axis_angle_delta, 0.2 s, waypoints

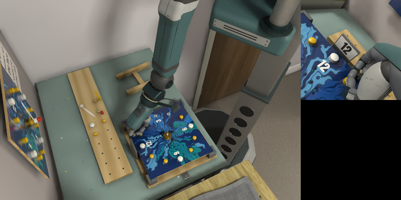R 176 529 41, -4 2 -100, 30 95 1, 0, tips 17 40 104, 20 51 105, 7 43 72. Base. Camera -119 861 840, 35 -48 -80, -81 -59 -1

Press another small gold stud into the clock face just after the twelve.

position: 0.1 -0.1 0.2; rotation: -0.77 0.41 -0.49 0.9; thumb: 0.1 0.1 0.1; index: 0.0 0.0 0.1; middle: 0.0 0.0 -0.1
base: 0.0 0.0 0.1
